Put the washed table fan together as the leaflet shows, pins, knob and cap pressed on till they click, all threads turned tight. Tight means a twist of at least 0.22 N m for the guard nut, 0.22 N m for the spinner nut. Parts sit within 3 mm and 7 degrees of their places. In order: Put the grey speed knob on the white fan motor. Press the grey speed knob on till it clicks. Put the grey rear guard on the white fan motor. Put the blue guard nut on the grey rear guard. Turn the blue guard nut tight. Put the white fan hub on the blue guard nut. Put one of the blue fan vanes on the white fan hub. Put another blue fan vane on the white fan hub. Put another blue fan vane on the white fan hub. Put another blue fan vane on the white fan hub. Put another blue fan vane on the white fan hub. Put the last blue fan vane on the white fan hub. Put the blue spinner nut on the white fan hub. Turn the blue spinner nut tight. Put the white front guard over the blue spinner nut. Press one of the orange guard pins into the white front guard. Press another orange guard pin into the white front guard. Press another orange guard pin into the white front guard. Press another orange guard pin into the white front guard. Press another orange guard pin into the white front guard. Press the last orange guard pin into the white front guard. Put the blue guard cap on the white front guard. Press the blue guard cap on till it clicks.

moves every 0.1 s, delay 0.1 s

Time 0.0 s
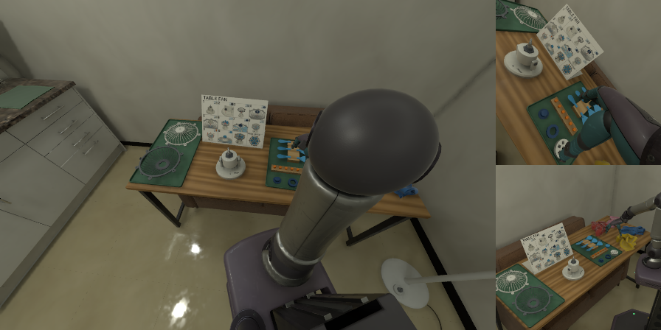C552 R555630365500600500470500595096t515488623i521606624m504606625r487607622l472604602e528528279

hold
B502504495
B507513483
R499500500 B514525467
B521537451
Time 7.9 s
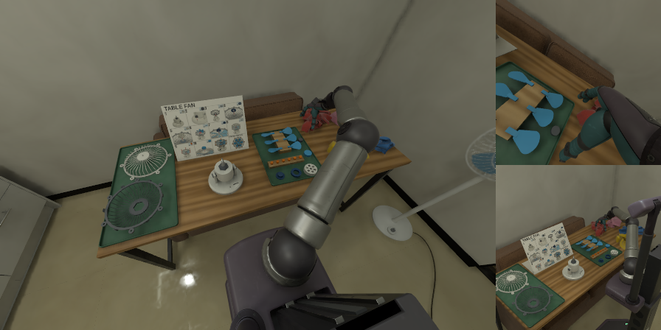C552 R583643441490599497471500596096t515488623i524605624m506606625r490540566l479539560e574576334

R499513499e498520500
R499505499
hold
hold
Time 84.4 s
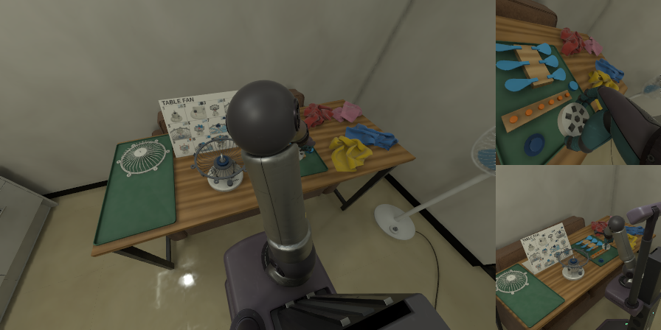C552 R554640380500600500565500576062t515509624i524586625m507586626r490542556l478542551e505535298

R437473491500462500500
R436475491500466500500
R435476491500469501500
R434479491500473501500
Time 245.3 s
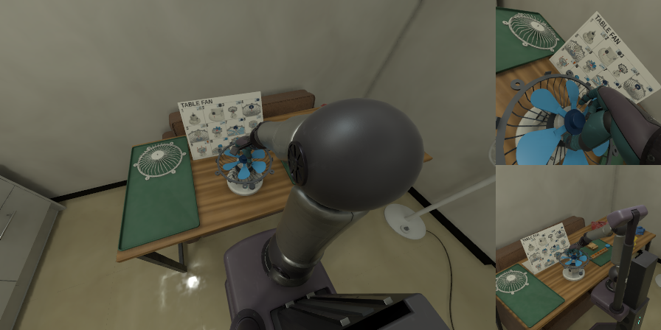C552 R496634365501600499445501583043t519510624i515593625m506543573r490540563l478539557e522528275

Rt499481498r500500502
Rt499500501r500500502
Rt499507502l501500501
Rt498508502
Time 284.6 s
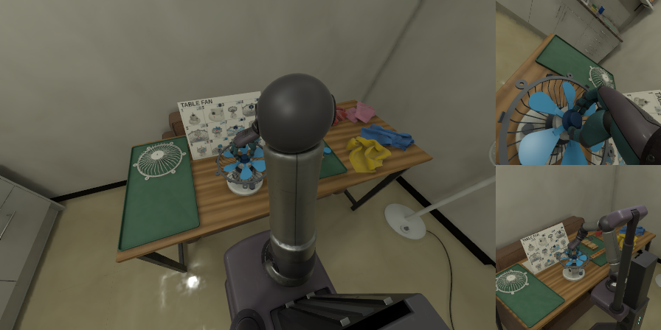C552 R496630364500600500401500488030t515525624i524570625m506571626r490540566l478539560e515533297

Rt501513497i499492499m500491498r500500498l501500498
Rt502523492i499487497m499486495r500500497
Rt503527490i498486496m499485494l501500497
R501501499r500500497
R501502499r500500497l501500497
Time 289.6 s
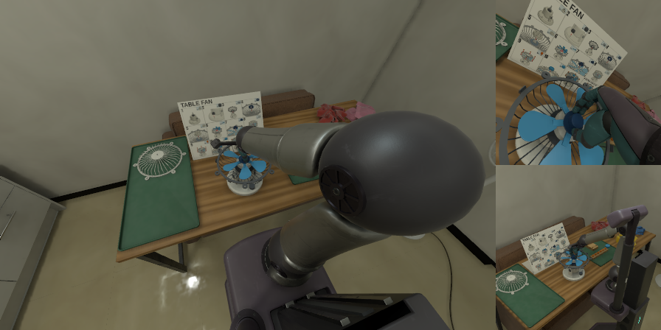C552 R495631365500600502495498600027t507526623i523565625m506571625r490542556l478542551e528528271

R501503500500509500500
hold
R501502500499504500500
hold
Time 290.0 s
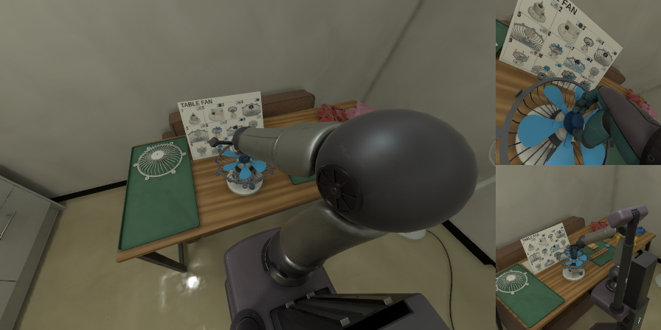C552 R495631365500600502503498600026t505527623i523565624m506571625r490542556l478542551e528528271

hold
hold
R501503499500503500500
R502504499500506500500
R502504499500507500500
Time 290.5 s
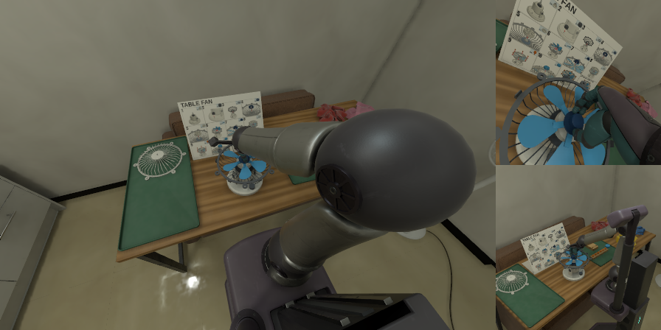C552 R495631365500600502503498600026t505527623i524565624m506571625r490542556l478542551e527528271

R502504500499507499500
R501504500499505499500
hold
hold
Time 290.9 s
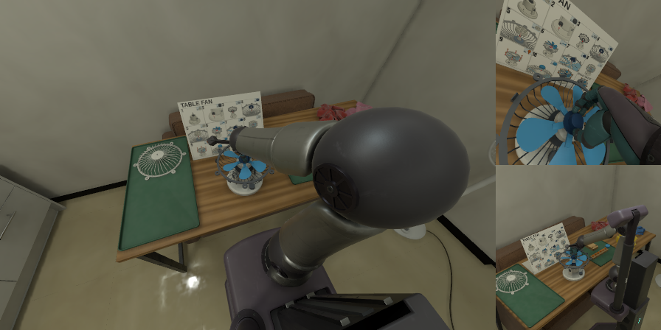C552 R495631365500600502510498599025t505527623i524565624m506569625r490542556l478542551e527528272

hold
R501505499499503500500
R501507499499506500500
R501507499499508500500
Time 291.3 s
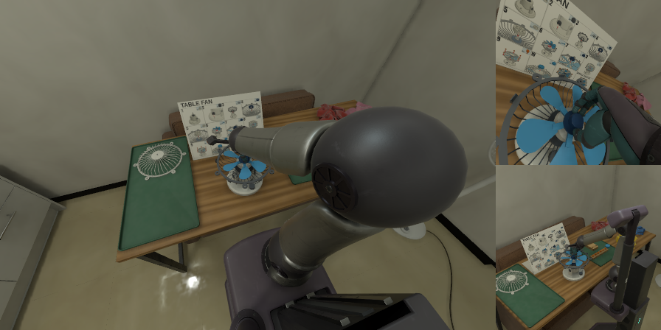C552 R495631365500600502512498599025t505527623i524565624m506569625r490542556l478542551e527528272

R501507499499509500500
R501507499499509500500
R501507499499508500500
R501507499499506499500
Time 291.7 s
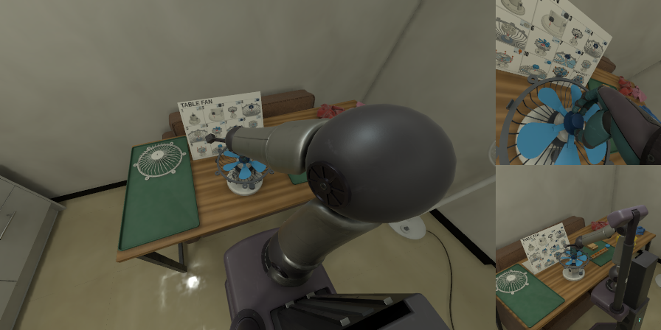C552 R495631365500600502521498598025t503527622i524565624m506569625r490542556l478542551e526528273

hold
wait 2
R501505499t514525493m500487496r500501500
R501504499t514518496i498495499m500491497r500500501l500499501
R501503499t513504500i499502500m500498499r500499506l501498505
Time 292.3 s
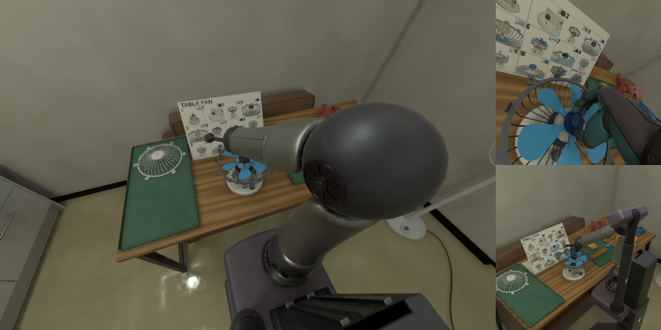C552 R495631365501600502524498597024t502528622i524565624m506569625r490542556l478542551e525528274

R501500499t512495502i499507501m500503500l501497506
R501495499t513494502i500508501r500499504l501498506
R500489500t512493502i500507502m501503501r500500502l500499504
R500484500t509495501i500503501r500500502l500500502
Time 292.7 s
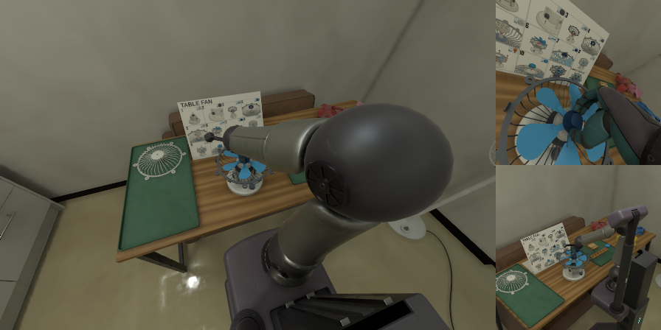C552 R495629365501600501525498597035t515522624i524573625m506572625r490541562l479539558e526528273

R501482499t501499500i500499500r500500502l500500502
R501487499t498501500r500500502
Rr500500502
hold
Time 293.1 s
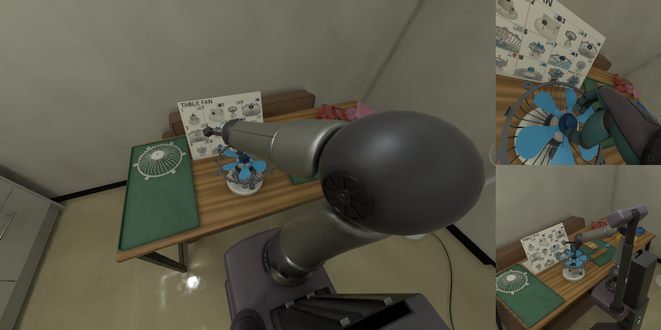C552 R495625365501600501525498597037t516521625i524572625m507573626r490541564l478539560e528528271

Rr500499501
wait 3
R501500500
hold
hold
R501500500t500499500i500502501m499499499
Rt499492501i498510502m499490495
Rt499481501i495522501m498475477
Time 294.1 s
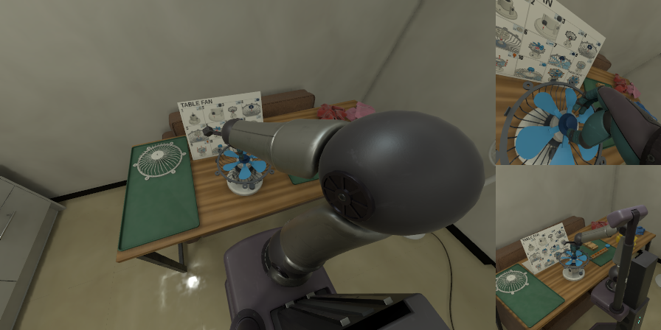C552 R495625365501600501525499597037t515521625i524573626m506572625r490540566l478539560e528528271

Rt500472499i495528498m499475462
Rt500474497i494523496m501484461
Rm501494476
Rt500493498i497505498
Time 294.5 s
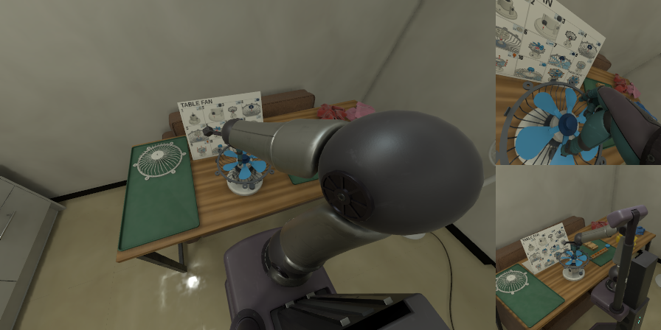C552 R495625365501600501525499597067t515492624i517603625m506545584r490540566l478539560e528528271

Rm500499494
Ri499500500m500500495
hold
hold
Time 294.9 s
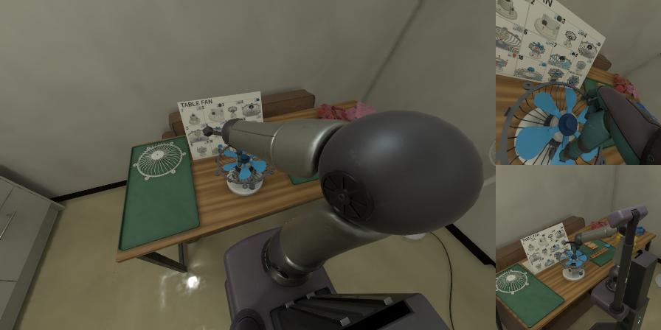C552 R495625365501600501525499597072t515488623i515606623m506543575r490540566l478539560e528528271

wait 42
R499499500t500502501i500498501
R489495503500499500500t500515501i500483499
R476492507500497500500t500517499
R459494512501494500500i500487495
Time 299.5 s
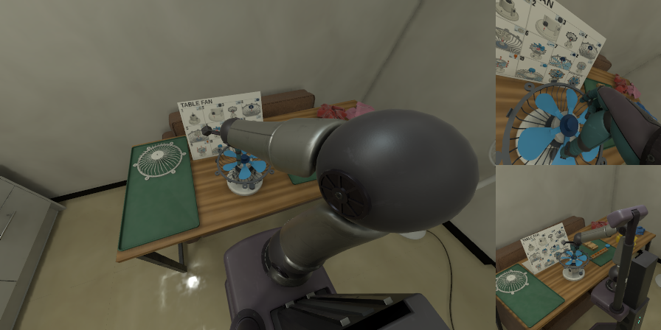C552 R492624366501600501524499597052t515500624i515590624m506543574r490540566l478539560e527528272

R448500515501492500500t500509493i501487483
R441505517501491500500t501511487i501488485
R439508517501491501500t501510485i501490489
R439511517501491501500t501511489i501491497
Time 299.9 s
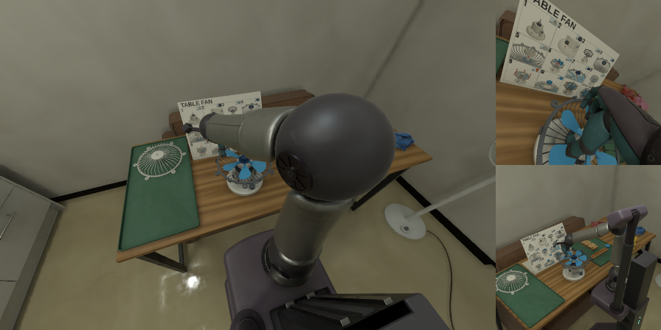C552 R475624371501600502516498599032t516513614i516577609m506543574r490540566l478539560e519528278

R440512517501491501500t501511495i502488500
R440514517501491501500t501510498i501495500
R441514517501491501500t501510499i500495500
R441515516501491501500t500498499i500498499
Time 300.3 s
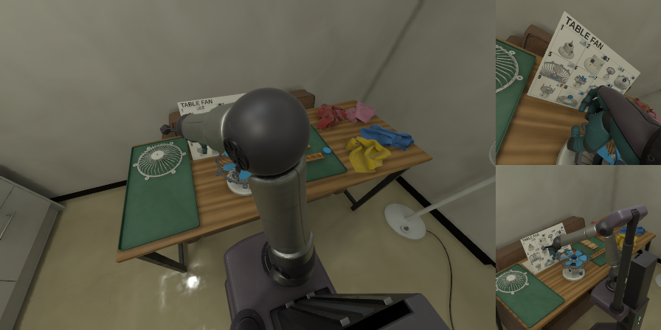C552 R453629377501600503505497600015t517525606i518567608m506543574r490540566l478539560e505532288

R442516516502491501500t500500499i501493497m500500497r500501498l501501498
R442517516502490500500t500499500i500498500m500501500r500500501l501500500
R442517517502491500500t500502501i500500501m500500501r500500501
R442518517501491501500t500504501l500500501
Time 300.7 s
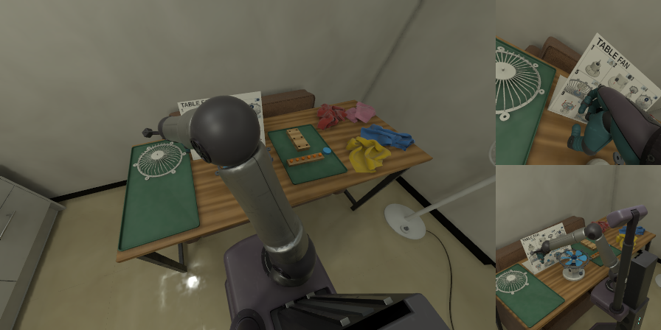C552 R432635383500600504493496600012t517526606i518563607m506543573r490540565l479539559e492539297

R442519517501491501500t500503499i500497499m500500501r500500499
R442520516501491501500t501509496i502491496m500500497r500500497l500500498
R443521516501492501500t501501500i500501500m500501500r499500500l500500499
R443522516501492501500t500499501m500500501r500500501l500500501
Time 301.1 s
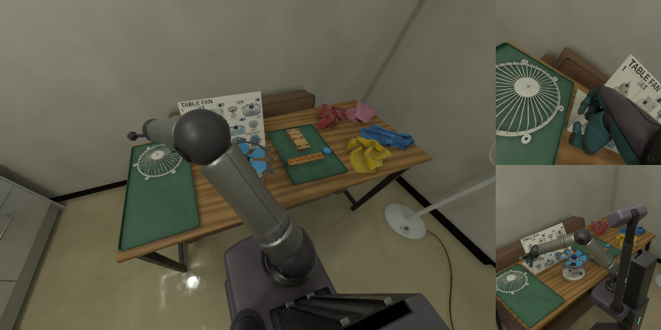C552 R411642389500600505483495598004t517532604i519559605m506543573r490540564l479539559e480550306

R445523516501493501500t500497502i499505502l500500501
R446525516501493501500
R449526515501494501500
R457525512501495501500
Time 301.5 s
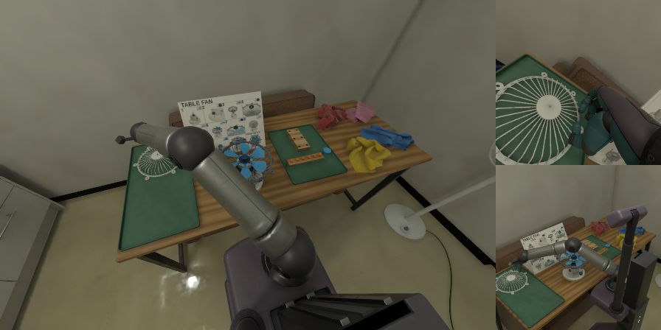C552 R391651395499600506474494596009t518530606i518564607m506543575r490540566l479539560e469566314

R468521509
R482513505
hold
hold
